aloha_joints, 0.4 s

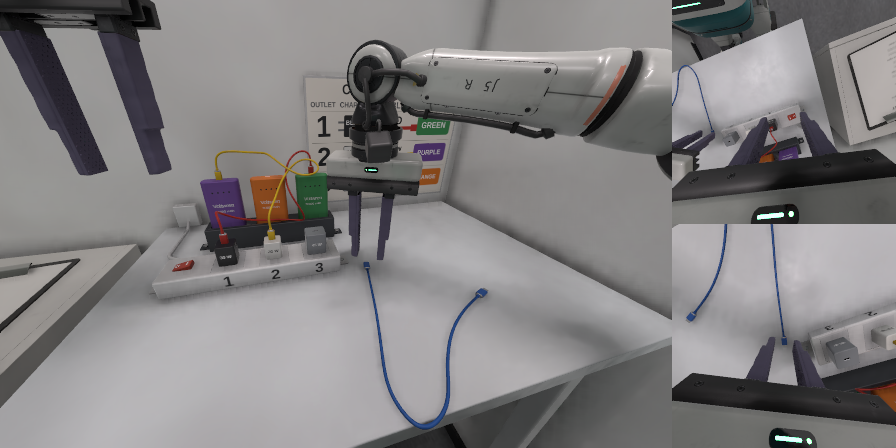R joints 124 17 -101 76 -63 97 -105, 497 -80 45, 8 -3 -100, 31 95 0, 33. L joints 151 25 -119 64 -42 115 36, 420 211 215, 0 0 -100, 0 100 0, 59. Torso joints 111. Base. Head -3 26. Camera 162 -5 261, 90 -5 -44, -5 -100 0
[2.631, 0.435, -2.070, 1.120, -0.729, 2.014, 0.632, 0.46, 2.164, 0.298, -1.763, 1.319, -1.107, 1.686, -1.832, 0.26, 0.111, 0.000, 0.000, 0.000, -0.054, 0.457]

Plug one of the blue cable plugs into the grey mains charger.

[2.630, 0.434, -2.070, 1.119, -0.730, 2.014, 0.631, 0.46, 2.152, 0.303, -1.765, 1.333, -1.114, 1.674, -1.832, 0.17, 0.111, 0.000, 0.000, 0.000, -0.055, 0.457]
